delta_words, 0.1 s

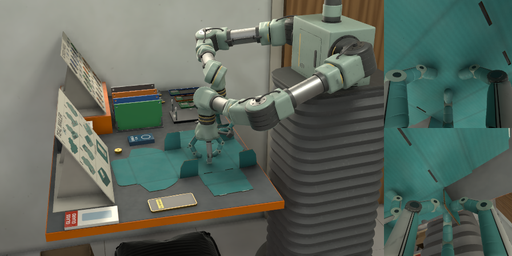R 97 839 1855, 11 99 3, 68 -10 72, 0, tips 0 -7 132, 10 6 132, -5 2 133. L 31 885 1712, 0 100 0, 11 0 -99, 44, tips 0 30 132, 26 -15 132, -26 -14 132. Base. Camera 887, -1 40 91, 100 3 0

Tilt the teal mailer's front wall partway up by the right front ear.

R left 15 up 2 near 5 tipaway 4 tipright 13 open 5t500514489i481490483m518491482 L right 1 down 12 near 1 tipaway 0 open 1t500500502i498499503m499498503 B500500500
